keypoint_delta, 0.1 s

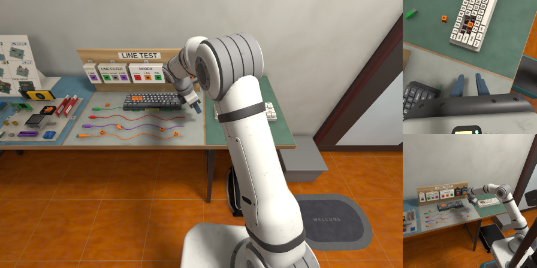R -20 551 628, 33 93 16, 41 1 -91, 27. Base. Camera 635, 0 76 65, 100 0 0

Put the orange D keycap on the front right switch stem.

R445501476487499507499499513
